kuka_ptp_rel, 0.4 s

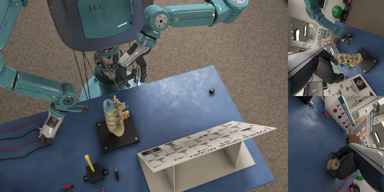R joints 76 40 -125 102 40 -87 124, 377 -331 21, -25 -24 -94, 71 -71 0, 36, tips 15 21 124, 24 72 125, 7 73 125. L joints 76 34 -76 128 51 -66 -2, 412 11 289, 49 3 -87, -6 100 0, 21, tips 16 -21 124, 15 -72 125, 6 -43 74. Torso joints 391. Base. Camera 921 -143 1151, -45 17 -87, 32 95 1

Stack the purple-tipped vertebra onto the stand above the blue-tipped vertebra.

R: GRIP(21.1)
L: PTP_REL {A1 -6.34, A2 17.11, A3 1.38, A4 4.02, A5 4.47, A6 8.16, A7 -4.65}
L: GRIP(23.1)
L: SET_middle({middle_x 1.2, middle_y 0.0, middle_z -0.2})
